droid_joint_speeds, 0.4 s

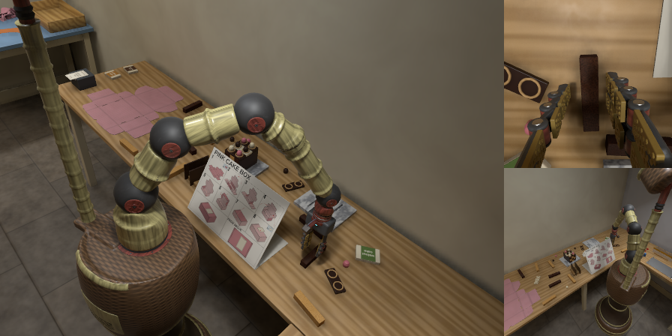R joints 50 31 30 84 0 35 -38, 416 -463 93, -1 1 -100, 22 98 1, 44. Torso joints 312. Base. Camera -487 -671 1222, 67 36 -65, 53 -85 7

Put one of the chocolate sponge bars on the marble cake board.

[-0.01, 0.02, 0.00, -0.02, 0.00, 0.00, 0.03, 0.66, 0.000, 0.000, 0.000, 0.000]
